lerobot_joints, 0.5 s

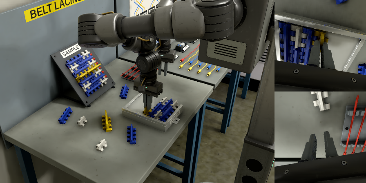R joints 84 17 -122 108 -59 -15 -105, 419 -146 67, 0 0 -100, 97 22 0, 18. L joints 79 16 -120 122 -66 -26 103, 338 140 68, 0 0 -100, 100 0 0, 5. Torso joints 905. Base. Camera -181 1057 815, 44 -71 -54, -85 -53 0
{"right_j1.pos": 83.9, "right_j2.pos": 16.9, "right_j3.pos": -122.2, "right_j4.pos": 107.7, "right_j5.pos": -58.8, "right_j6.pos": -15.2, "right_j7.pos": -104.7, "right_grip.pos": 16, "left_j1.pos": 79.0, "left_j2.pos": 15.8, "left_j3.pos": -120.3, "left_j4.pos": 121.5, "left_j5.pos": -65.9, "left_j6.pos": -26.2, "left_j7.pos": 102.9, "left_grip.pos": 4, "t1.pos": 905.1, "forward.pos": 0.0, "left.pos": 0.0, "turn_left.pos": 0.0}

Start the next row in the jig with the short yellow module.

{"right_j1.pos": 83.9, "right_j2.pos": 16.9, "right_j3.pos": -122.2, "right_j4.pos": 107.7, "right_j5.pos": -58.8, "right_j6.pos": -15.2, "right_j7.pos": -104.7, "right_grip.pos": 16, "left_j1.pos": 78.9, "left_j2.pos": 15.8, "left_j3.pos": -120.4, "left_j4.pos": 121.6, "left_j5.pos": -65.9, "left_j6.pos": -26.4, "left_j7.pos": 102.9, "left_grip.pos": 16, "t1.pos": 905.1, "forward.pos": 0.0, "left.pos": 0.0, "turn_left.pos": 0.0}
